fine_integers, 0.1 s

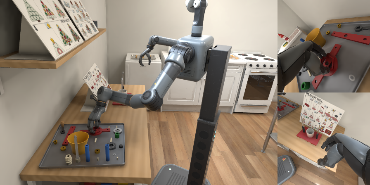R 514 -255 273, -32 13 -94, 83 51 -21, 40, tips 17 18 124, 26 75 125, 6 75 124, -15 75 121. L 462 496 51, -1 1 -100, 16 -99 -1, 43, tips 15 -16 124, 26 -74 125, 6 -77 125, -14 -43 57. Base. Camera -258 1271 739, 44 -81 -40, -87 -49 3
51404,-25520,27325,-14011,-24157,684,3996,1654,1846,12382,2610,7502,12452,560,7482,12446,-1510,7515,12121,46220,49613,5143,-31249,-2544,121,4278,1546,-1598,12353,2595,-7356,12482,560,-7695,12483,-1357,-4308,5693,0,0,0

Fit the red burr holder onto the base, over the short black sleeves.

51379,-25540,27292,-14009,-24157,680,3989,1660,1821,12392,2599,7545,12466,560,7449,12415,-1550,7553,12118,46324,49362,6631,-31256,-2474,114,2833,1934,-4554,11618,2509,-5696,12060,560,-6099,12024,-1343,-4290,5731,1,0,-1
